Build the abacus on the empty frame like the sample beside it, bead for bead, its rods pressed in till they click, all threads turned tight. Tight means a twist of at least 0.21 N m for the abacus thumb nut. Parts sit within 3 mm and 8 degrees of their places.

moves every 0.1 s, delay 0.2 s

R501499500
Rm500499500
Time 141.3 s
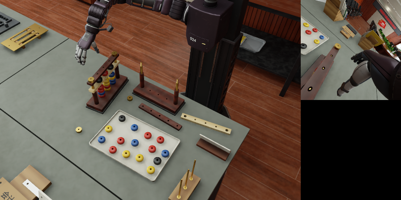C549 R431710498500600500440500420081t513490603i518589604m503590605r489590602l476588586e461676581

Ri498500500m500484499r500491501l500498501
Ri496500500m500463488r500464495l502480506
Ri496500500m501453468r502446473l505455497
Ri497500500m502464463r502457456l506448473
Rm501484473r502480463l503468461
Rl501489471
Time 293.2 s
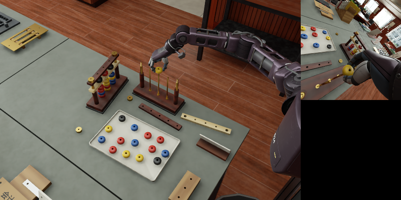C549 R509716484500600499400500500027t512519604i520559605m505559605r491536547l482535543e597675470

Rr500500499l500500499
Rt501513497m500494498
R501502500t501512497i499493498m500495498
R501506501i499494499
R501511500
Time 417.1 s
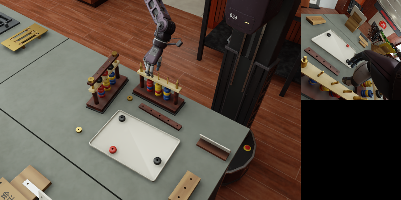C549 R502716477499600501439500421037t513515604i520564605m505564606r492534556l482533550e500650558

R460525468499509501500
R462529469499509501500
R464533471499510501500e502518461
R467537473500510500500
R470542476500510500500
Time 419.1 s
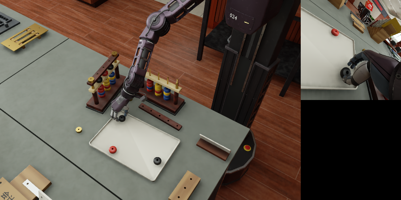C549 R466761449500600500416500445029t513518604i520560605m505559606r492534556l482533550e511677510

Rt500509498i500496499m500495498r500500497l501500498
Rt501511498i500495499
Rt501512498i499494499m500495499l501500498
Ri499493499m499494499r500500498l500500498
R501499500t501514496i499492498m499493498r500500498
R501494500r500500498l500500498
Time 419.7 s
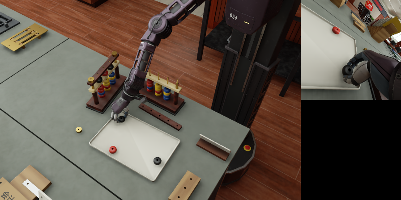C549 R465762449500600500416500445027t513520604i520560605m506558605r492534553l483533548e512678509

R502487501500499500500t501512497i499493498m500494498r500500498e488489510
R508474508500494500500t501511498i499494499m500495499r500500498l501501498
R515464518500488500500t501512498i499493499r500500498
R521458526500482500500t501513497m500494498r500501498l500501498
R525457530500478500500t501512497
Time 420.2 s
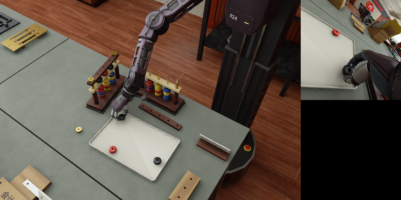C549 R467757450500600500418500443026t513519604i520559605m505558605r492534550l482533545e507673514

R527458532500476500500t501510498i500494499m500496499
R528459533500475499500t501508498i500495499m500497499r500501499l500501499
R528461533500475499500t501507499i500496499l500501500e495461543
R528462534500475499500t501506499m500498499r500501500l500500501
R529463534500476499500r500500501
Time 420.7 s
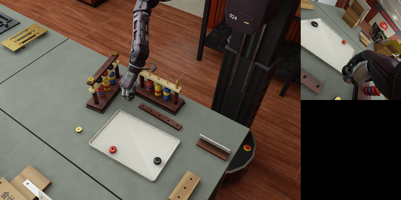C549 R478735465499600500445499416027t513519604i520559606m505558605r492535548l482534543e498657542

R530465535501476499500i499496499
R529470535501477500500t501509498i499495499m500497499
R528477532500479499500t501510498m500496499
R522491524500485499500t501511498i499494499r499501499l500500499
R515503516500491499500t501512498m500495499
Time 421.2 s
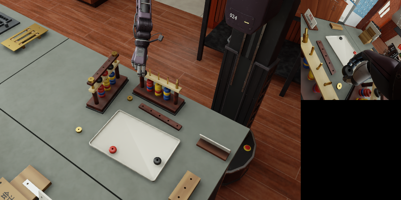C549 R493717483499600500485500401027t513519604i520559605m505558605r492535549l482535544e501640563

R508506508t501510498m500496499
Rt501509498i499494499r500500499
Rt500507498i499495499m501497499
Rt500506499i500496499m501498499r500500501l501500501
R501501499t500505499r500499502
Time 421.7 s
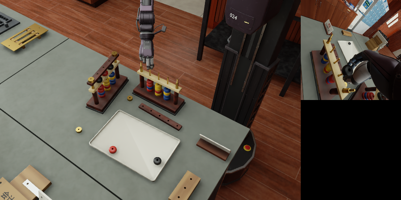C549 R499716491500600500500500400027t513519605i520560605m505558605r491536548l482535543e505638571

R499505499t501508498
R498509499t501510498i499495499m500496499
R498514499t501511498i499494499r500501499
R500518499t501512498i499493499m499495499l500500499
R501524499r500501498
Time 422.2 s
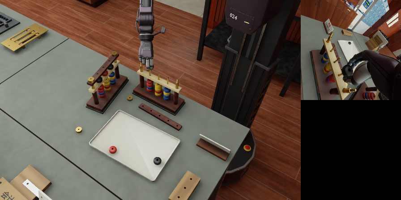C549 R499718491500600500500500400027t513519604i520560605m506558605r491535549l482534544e504639570

R501526499t501509498i499495499m500496499r500500499
R501518499t500503500i500498500m501499500
Rt500499500i500501500m501501500r500500501l500500501
R501500500500500501500t500497500i500504500m500504500
Rt500496500i500505500m500505500r500500501
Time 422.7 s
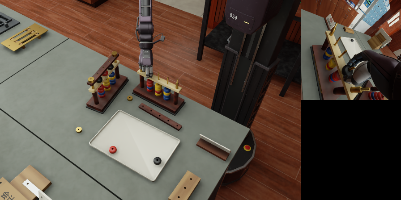C549 R498729491500600500500500400027t513519605i520559606m506558605r492536548l482534543e502643565

hold
Rm500504500r500498502l501499502
Rr500498503l501499503
R502500499r500499502l500499502
Rr500500502l500500501
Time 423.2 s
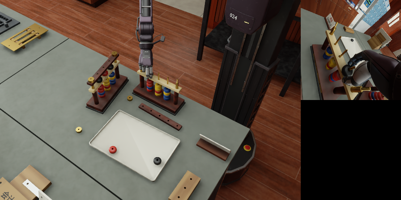C549 R498729491500600500500500400037t513515605i520564606m506563606r492535549l482534544e502643565

Rr500500502l500500501
hold
Rr500500502l500500501
Rr500500502l500500501
Rl500500501
R501497499l500500501
R501483499r500500501l500500501
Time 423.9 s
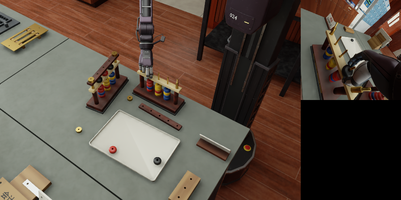C549 R498729491500600500500500400038t513514605i520565606m506565606r492534554l482533548e502643565

R501468499
R502461500l501500501
R502464500
R502478499
hold
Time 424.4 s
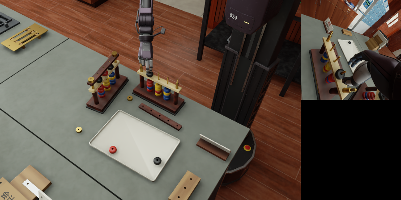C549 R498716491499600500500500400038t513514605i520565606m506565606r492534555l482533549e504639570

hold
hold
R501500500
hold
B500499502
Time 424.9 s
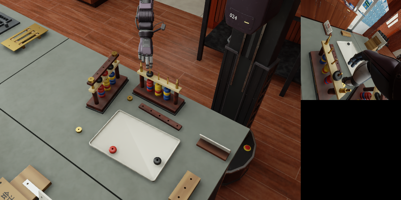C549 R498713491500600500500500400038t513514605i520565606m506565606r492534556l482533550e505638572

B499495508
B498489516
R500500500 B498482524
B498477532
B497472540
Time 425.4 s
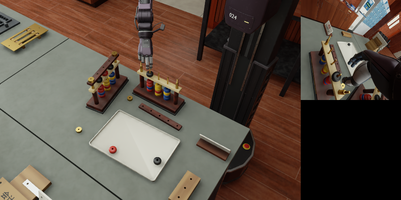C549 R497713489499600500504500400038t513514605i520565606m506565606r492534556l482533550e500638571

B496467548
B496461555
B496458560
B496454565
B496451571
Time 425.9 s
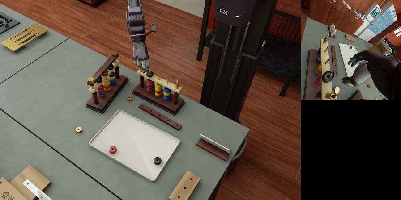C549 R492713484500600500520500402038t513514605i520565606m506565606r492534556l482533550e485638565

B496448574
B495446577
B495443581
B496443582
B496442583
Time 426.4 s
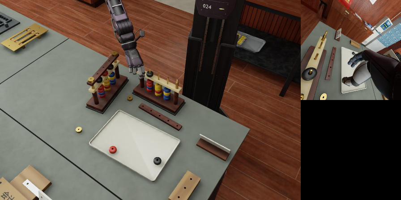C549 R486713472500600500547500412038t513514605i520565606m506565606r492534556l482533550e457638549

B496442582
B496443581
B496445579
B496447576
B496449573
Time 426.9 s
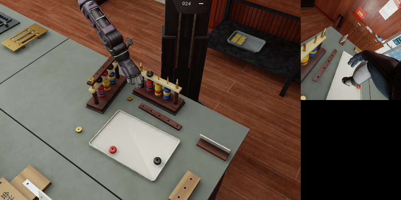C549 R483713458500600500572500430038t513514605i520565606m506565606r492534556l482533550e432638522

B496452568
B496456564
B496460558
B496464551
B496469544
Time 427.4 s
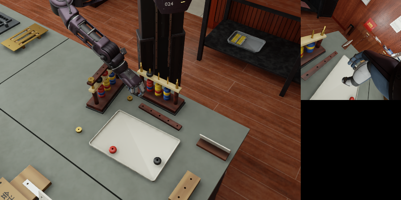C549 R485713445500600500587500451038t513514605i520565606m506565606r492534556l482533550e418638493

B497475537
B498480529
B498485521
B498491513
hold
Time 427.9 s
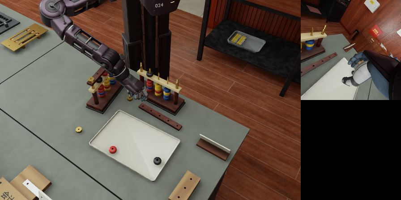C549 R487713438500600500593500464038t513514605i520565606m506565606r492534556l482533550e414638474

hold
hold
hold
hold
hold
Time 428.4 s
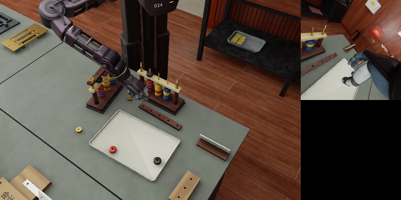C549 R488713438500600500594500466038t513514605i520565606m506565606r492534556l482533550e413638472

hold
hold
hold
Re499504503
Re497508505
hold
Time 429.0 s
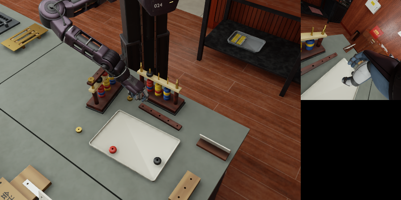C549 R487713438500600500594500466038t513514605i520565606m506565606r492534556l482533550e413639472

Re498508505
hold
Re497509506
hold
Re498509505
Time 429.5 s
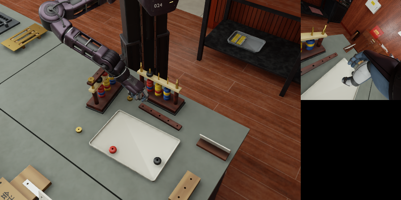C549 R487713438500600500594500466038t513514605i520565606m506565606r492534556l482533550e412642474

hold
Re498510505
Re498512506
hold
Re499510505
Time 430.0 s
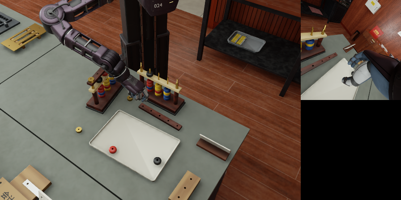C549 R487713438500600500594500466038t513514605i520565606m506565606r492534556l482533550e411646476

Re499514507
Re499516508
Re500517508
Re501520509
Re502523510
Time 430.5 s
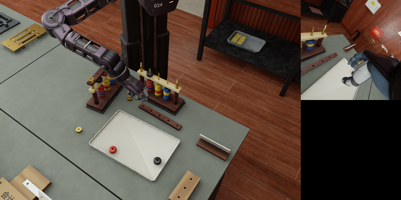C549 R487713438500600500594500466038t513514605i520565606m506565606r492534556l482533550e411653479

Re504528512
Re506530513
hold
Re502508504
hold
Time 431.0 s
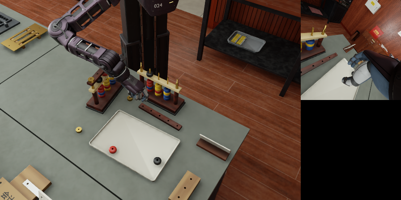C549 R487713438500600500594500466038t513514605i520565606m506565606r492534556l482533550e413667485

hold
R493508491500503500500
R484516481500506500500
R477523473500509500500
R474528469500511500500
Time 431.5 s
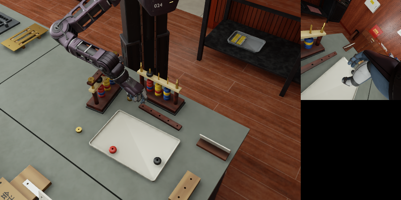C549 R485715436500600500593500463038t513514605i520565606m506565606r492534556l482533550e413668486

R473531469499512500500
R473531469499513501500
R473533469499514501500
R475535470500514501500
R477538472500513500500
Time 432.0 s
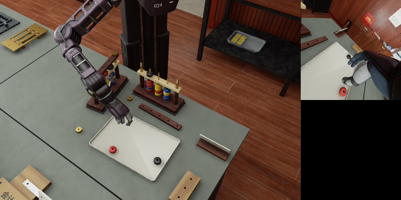C549 R471730420500600500583500445038t513514605i520565606m506565606r492534556l482533550e416674487

R479539476499513500500
R485536483499510501500
R492530490499507501500
R497518495
R500506499
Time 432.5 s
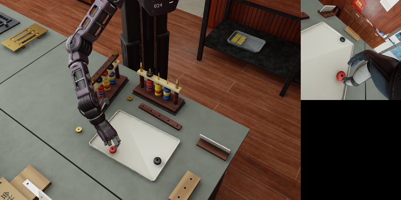C549 R460750408500600500570500428038t513514605i520565606m506565606r492534556l482533550e426683484

hold
hold
hold
hold
R501509500
R501518500t500506500i500494500m499494500
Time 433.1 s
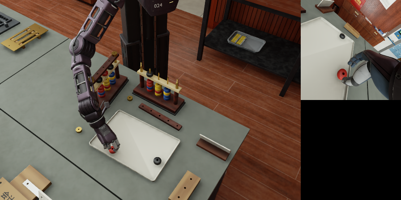C549 R459753407500600500569500427038t513514605i520565606m506565606r492534556l482533550e429686483

R501521500
R501519501m500494500
R501511501t500505499i499496499m500498499
Rt500509498i499495499m500496499r500500498l500500499
Rt501510498i499495499l500500498
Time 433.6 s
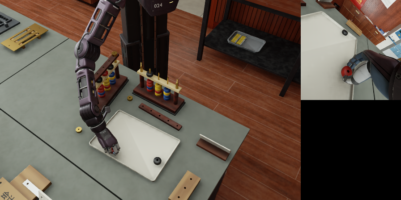C549 R459761407500600500569500427029t513518605i520560606m505560606r492534556l482533550e435689481

Rt501511498i499494499m500494499r500500497
Rt501512497m500494498l500500498
Rt501513497i499493499m500493498r500500498l500500498
R501499501t501510498i500495499m500495498r500500498
R501494501t501508499m500496499r500500498l501501498
R502487502t500507499i500496499m500497499r500500498
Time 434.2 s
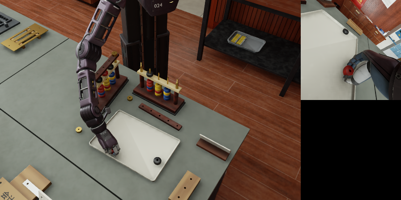C549 R459762407500600500569500427027t513520604i520558606m505559605r492534552l482533546e435689481

R507474511500496500500t500506499i499497499r500501498l500501499
R514465521500491500500t500505499i499498499m500498499
R521463533500485500500t500504499r500501501l500499501
R526465540500481500500i500498500l500499502
R528469544501479500500t501509498i500497499m500496499
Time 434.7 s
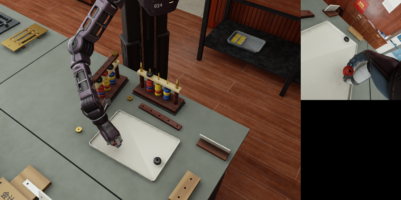C549 R463751412500600499574500433028t513519605i520558605m505560605r492535549l482535545e427685485

R530471545501479500500t501513497i500494499m500494499r500500499l500500499
R530473545501479500500t501515496m500493498r499500498
R530474545501479499500i499493499
R530476546501479499500t501514497r500501498l500501498
R531477547500479500500t501512498r500501498
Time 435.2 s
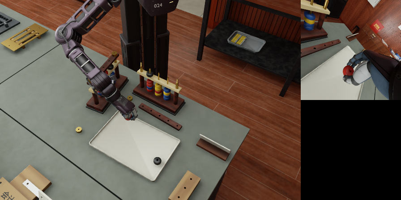C549 R478735435499600499593501465026t513520604i521558605m505560605r492535549l482534545e416676491

R531478547500479500500t501511498i499494499m499494498
R531478547501478500500t501510498i499495499m500495499
R531479547501479500500t501508498i499497499m500496499
R532480547501479499500t501506499m500497499r500500501
R532482548501479499500t500505499i500498499l501500501
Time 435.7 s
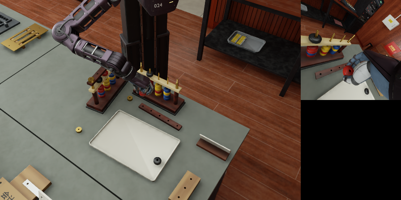C549 R493723459499600499600501502027t513519605i520558606m505559605r491536547l482535543e413672490

R532485547501480500500t500506499i500497499r500499502l501499502
R527491539500486500500t500509498i500496499m500496499e520516489
R520497529500492500500t501512497i499495499m500495498r500500499l500501500e514508490
R511499516t501513497i499494499m500494498l500501499e507502494
Rt501513497
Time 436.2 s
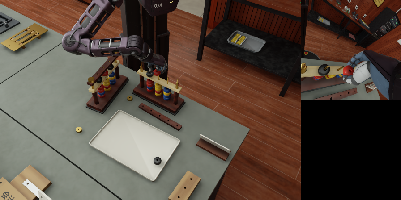C549 R508716481500600499595501532027t513519604i521558605m505560605r492535549l482534545e422681485

Rt501514497i499493499m500493498r500501499l500500499
hold
R501501500t501513497
R500505501t500511498i499494499m500494499r500500499
R500510502t500509498i499495499m500495499
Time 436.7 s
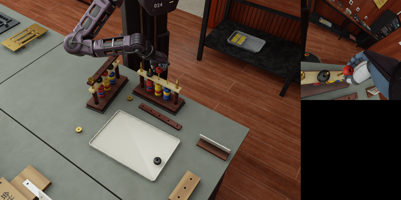C549 R510716484500600499594500534026t513520604i520558606m505560605r492536548l482535543e424681484

R500515501t500508499i499496499m500496499
R500519501500499500500t500506499i500497499m500497499r500500501
R501524500t500505499i500498499r500499502l501500501
R501526500t500504499m500498499l500500501
R501518500t500501500i500499500m500499500r500500499
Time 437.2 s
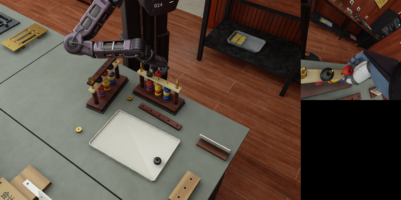C549 R509723484500600500594500534027t513519605i520558605m505560606r492536548l482535543e424682486

Rt500499500i500501500m500501500l500500499
Rt500497500i500503500m500503500l500500499
Rt500495500i499505500m500505500
Ri499506500m500505500r500500501l500500502
Rt500498500i500504500m500502500r500499505l500499503
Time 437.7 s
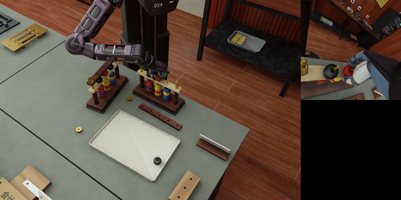C549 R509729484500600499594500534032t513517605i521560605m505562605r492536547l481535543e424684488

Rr500500504
Rr500499503l501499504
Ri500499500r500500502
Rl501499503
Rr500500502l500500501
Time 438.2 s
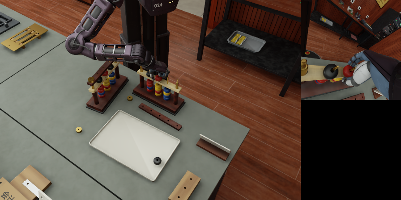C549 R509729484500600499594500534039t513514605i520565605m505565606r492535552l482533547e424684488

Rl500500501
R501498501r500500502l500500501
R501488501
R501476499500501500500r500499501
R501470492500504500500
R500471483500509500500r500499501
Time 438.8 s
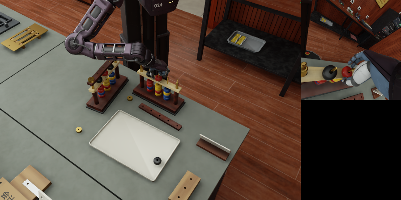C549 R509726484500600500594500534038t513514605i520564605m505565606r492535555l482533550e424684488

R500479469500517500500
R500489456500525500500
R501499449500529500500
R501506447500529500500e506508502
R500511447500530500500
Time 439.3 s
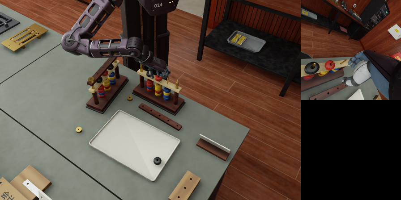C549 R509716466500600500600500501038t513514605i520564605m505565606r492533556l482533550e423679483

R500514449500530500500
R500516449499530500500
R500518449499530500500
R500520449499530501500
R500522451499530501500
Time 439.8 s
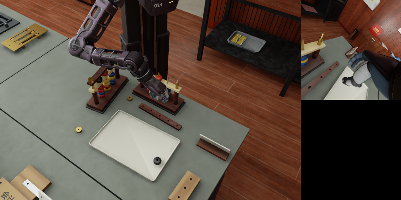C549 R508722441500600501589500454038t513514605i520564605m505565606r492533556l482533550e428685483

R500523452499530500500
R500524452499530500500
R501526452499530501500
R501528454499530501500
R500531456499530501500
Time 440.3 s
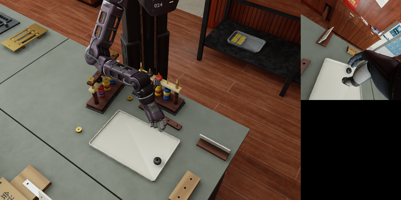C549 R507733415501600501552500415038t513514605i520564605m505565606r492533556l482533550e444694481

R500533459499528501500
R501533469498521501500
R501530479498513501500
R501518491499506501500
R501507498
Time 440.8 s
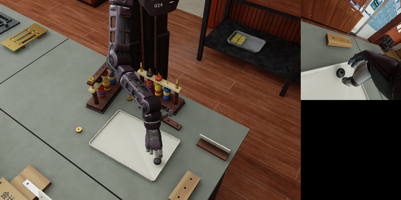C549 R507750394501600500509500400038t513514605i520564605m505565606r492533556l482533550e467696475

hold
hold
hold
hold
R501499502
hold
